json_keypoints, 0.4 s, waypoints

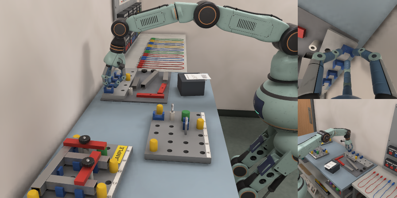R 731 79 924, 22 1 -98, 98 1 22, 30, tips 0 -23 147, 20 12 146, -19 11 146. Base. Camera 425 1221 1370, 11 -91 -41, -99 -12 0
{"arm": {"points": [705.1, 78.4, 1041.1, 707.0, 78.9, 918.6, 755.3, 79.5, 929.4], "thumb": [0.0, -22.7, 146.7], "index": [19.9, 11.8, 146.4], "middle": [-19.5, 11.1, 146.2]}, "base": [0.0, 0.0, 0.000]}

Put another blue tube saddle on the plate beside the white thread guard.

{"arm": {"points": [705.0, 78.5, 1018.9, 706.8, 79.0, 896.4, 755.3, 79.5, 907.2], "thumb": [0.0, -22.1, 146.7], "index": [19.2, 11.3, 146.3], "middle": [-19.6, 11.1, 146.2]}, "base": [0.0, -0.1, 0.000]}
